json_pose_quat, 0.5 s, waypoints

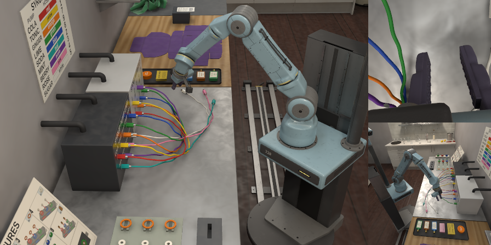R 264 -546 101, 2 -43 -90, -100 -4 0, 30. Base. Camera 1356 788 1128, -53 -62 -58, -74 67 -3
{"arm": {"position": [0.264, -0.546, 0.101], "rotation": [0.152, 0.704, -0.675, 0.159], "gripper": 0.030}, "base": [0.000, 0.000, 0.000]}

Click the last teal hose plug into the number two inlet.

{"arm": {"position": [0.212, -0.464, 0.088], "rotation": [0.190, 0.475, -0.853, 0.105]}}
